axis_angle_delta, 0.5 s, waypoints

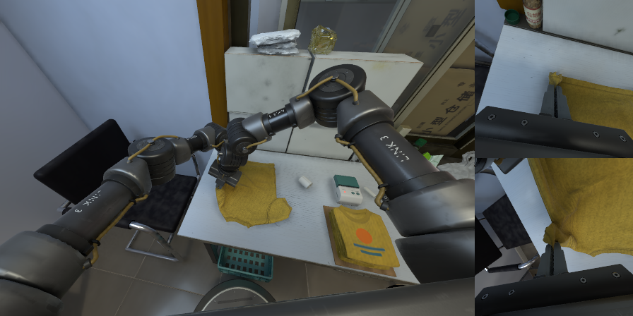R 512 29 108, 14 29 -95, -42 -85 -32, 3. L 717 -41 49, 48 -17 -86, -30 -95 1, 3. Base. Camera 131 -8 649, 70 -7 -71, -9 -100 0

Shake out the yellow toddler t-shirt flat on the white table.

right position: -1.4 -4.2 -0.2; rotation: 0.07 -0.36 0.93 10.6; gripper: 0.1
left position: -0.5 -1.6 0.0; rotation: 0.88 -0.48 0.04 3.8; gripper: 0.0
base: 0.0 0.0 0.1
